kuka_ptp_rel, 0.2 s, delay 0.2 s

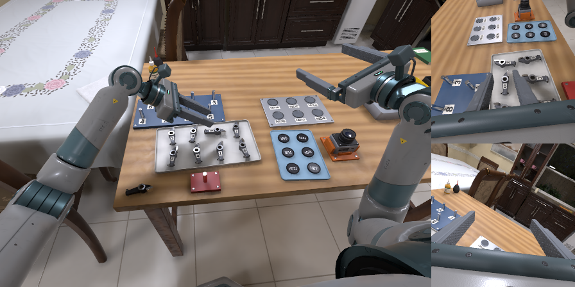R joints 13 28 38 144 -131 85 -15, 543 -448 266, 98 6 -19, 11 -95 28, 128. L joints 53 8 -45 86 -100 78 -41, 619 -151 86, -9 -79 -61, -99 11 -1, 44. Torso joints 636. Camera 128 -25 557, 61 -19 -77, -30 -95 0

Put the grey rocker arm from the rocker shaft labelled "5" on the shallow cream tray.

L: PTP_REL {A1 0.30, A2 0.33, A3 0.19, A4 0.25, A5 0.40, A6 0.29, A7 0.22}
